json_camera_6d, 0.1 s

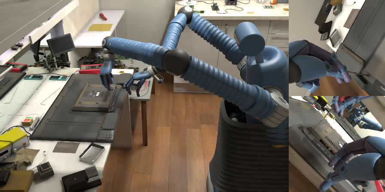R -57 -17 1697, -32 82 48, -95 -25 -19, 35, tips 15 17 144, 24 66 142, 7 66 142, -8 32 70. L -184 -45 1585, 22 86 46, 32 -51 80, 0, tips 16 -51 143, 24 -36 140, 6 -46 143, -9 -36 58. Camera 952, -3 -85 -52
{"right": {"position": [-0.057, -0.017, 1.697], "rotation": [0.035, 0.519, -0.854, -0.948, -0.253, -0.193], "gripper": 0.035, "thumb": [0.015, 0.017, 0.144], "index": [0.024, 0.066, 0.142], "middle": [0.007, 0.066, 0.142], "ring": [-0.008, 0.032, 0.070]}, "left": {"position": [-0.184, -0.045, 1.585], "rotation": [-0.921, 0.026, 0.389, 0.322, -0.510, 0.797], "gripper": 0.000, "thumb": [0.016, -0.051, 0.143], "index": [0.024, -0.036, 0.140], "middle": [0.006, -0.046, 0.143], "ring": [-0.009, -0.036, 0.058]}}

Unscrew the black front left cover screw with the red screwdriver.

{"right": {"position": [-0.057, -0.017, 1.698], "rotation": [0.036, 0.519, -0.854, -0.948, -0.253, -0.193], "gripper": 0.035, "thumb": [0.015, 0.017, 0.144], "index": [0.024, 0.066, 0.142], "middle": [0.007, 0.066, 0.142], "ring": [-0.008, 0.031, 0.070]}, "left": {"position": [-0.190, -0.044, 1.588], "rotation": [-0.972, 0.163, 0.167, 0.056, -0.530, 0.846], "gripper": 0.000, "thumb": [0.016, -0.075, 0.134], "index": [0.018, -0.028, 0.135], "middle": [0.004, -0.025, 0.131], "ring": [-0.009, -0.036, 0.058]}}
